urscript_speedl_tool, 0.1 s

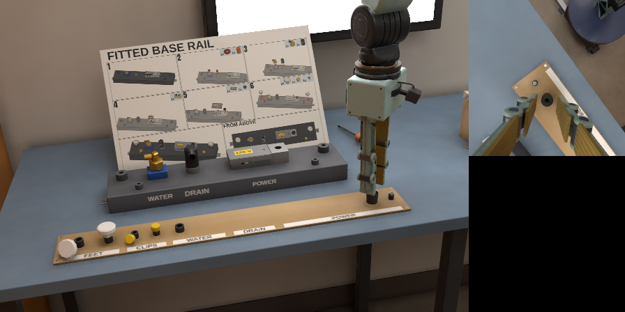R 263 612 1080, 0 100 -1, -57 0 -82, 40. Base. Camera 677, -3 45 89, 100 6 0

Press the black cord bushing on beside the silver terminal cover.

speedl(in_tool([0.002, -0.005, 0.054, 0.00, 0.00, 0.00]), a=5)
rq_move(197)
set_base([0.000, 0.000, 0.00])
